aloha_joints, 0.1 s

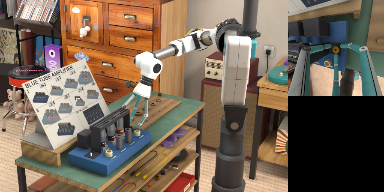R joints 45 67 -64 117 -116 59 13, 456 -186 77, 31 28 -91, -75 -52 -42, 36, tips 0 -26 200, 21 12 199, -20 12 199. Torso joints 488. Base. Camera 149 1747 992, 12 -92 -37, -99 -13 1
[0.780, 1.171, -1.117, 2.049, -2.018, 1.023, 0.231, 0.20, 0.000, -0.026, 0.200, 0.021, 0.012, 0.199, -0.020, 0.012, 0.199, 0.488, 0.000, 0.000, 0.000]

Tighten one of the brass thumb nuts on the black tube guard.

[0.818, 1.164, -1.156, 1.881, -1.699, 1.007, -0.566, 0.20, 0.000, -0.024, 0.199, 0.021, 0.012, 0.199, -0.020, 0.013, 0.199, 0.489, 0.000, 0.000, 0.000]
